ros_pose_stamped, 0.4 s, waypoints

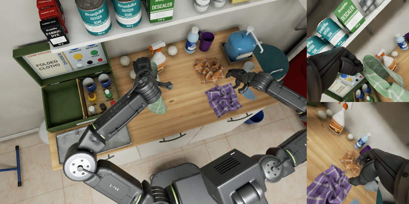R 492 -329 1113, 4 1 -100, 99 14 4, 53, tips 13 7 105, 18 72 106, 3 72 105, -11 73 102, -24 74 92. L 554 105 1354, 34 -5 -94, -93 13 -34, 0, tips 13 -34 105, 18 -43 106, 4 -35 104, -10 -38 102, -23 -40 92. Base. Camera 141 207 2077, 35 -12 -93, -29 -96 1
right_pose: {position: {x: 0.4923, y: -0.3287, z: 1.1134}, orientation: {x: 0.656, y: 0.754, z: 0.016, w: 0.010}}
right_gripper: {position: 0.0525}
right_thumb: {thumb_x: 0.0125, thumb_y: 0.0070, thumb_z: 0.1046}
right_index: {index_x: 0.0177, index_y: 0.0721, index_z: 0.1056}
right_middle: {middle_x: 0.0032, middle_y: 0.0722, middle_z: 0.1050}
right_ring: {ring_x: -0.0107, ring_y: 0.0725, ring_z: 0.1020}
right_little: {little_x: -0.0236, little_y: 0.0742, little_z: 0.0917}
left_pose: {position: {x: 0.5536, y: 0.1048, z: 1.3542}, orientation: {x: -0.645, y: 0.744, z: -0.132, w: 0.113}}
left_gripper: {position: 0.0000}
left_thumb: {thumb_x: 0.0128, thumb_y: -0.0337, thumb_z: 0.1045}
left_index: {index_x: 0.0179, index_y: -0.0434, index_z: 0.1059}
left_middle: {middle_x: 0.0044, middle_y: -0.0353, middle_z: 0.1043}
left_ring: {ring_x: -0.0104, ring_y: -0.0384, ring_z: 0.1024}
left_little: {little_x: -0.0228, little_y: -0.0403, little_z: 0.0922}
base: {forward: 0.0000, left: 0.0000, turn_left: 0.000}

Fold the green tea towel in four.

right_pose: {position: {x: 0.4923, y: -0.3284, z: 1.1134}, orientation: {x: 0.656, y: 0.754, z: 0.016, w: 0.010}}
right_gripper: {position: 0.0528}
right_thumb: {thumb_x: 0.0127, thumb_y: 0.0067, thumb_z: 0.1046}
right_index: {index_x: 0.0177, index_y: 0.0723, index_z: 0.1056}
right_middle: {middle_x: 0.0032, middle_y: 0.0723, middle_z: 0.1050}
right_ring: {ring_x: -0.0107, ring_y: 0.0727, ring_z: 0.1020}
right_little: {little_x: -0.0235, little_y: 0.0742, little_z: 0.0917}
left_pose: {position: {x: 0.5472, y: 0.0674, z: 1.3523}, orientation: {x: -0.635, y: 0.753, z: -0.133, w: 0.111}}
left_gripper: {position: 0.0005}
left_thumb: {thumb_x: 0.0153, thumb_y: -0.0565, thumb_z: 0.0935}
left_index: {index_x: 0.0166, index_y: -0.0289, index_z: 0.0994}
left_middle: {middle_x: 0.0038, middle_y: -0.0317, middle_z: 0.1012}
left_little: {little_x: -0.0227, little_y: -0.0402, little_z: 0.0922}
base: {forward: 0.0000, left: 0.0002, turn_left: 0.000}
